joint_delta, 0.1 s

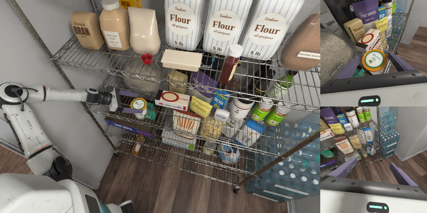R joints 5 61 23 137 -102 81 30, 437 -284 1049, 66 36 -66, 26 -93 -24, 128. L joints 15 123 -52 113 -142 -15 64, 461 507 988, 80 -17 -57, -20 -98 0, 110. Torso joints 345. Camera 330 -94 1782, 24 53 -81, 88 -47 -5

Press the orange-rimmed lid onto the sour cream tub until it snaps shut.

L495523504504505487510500
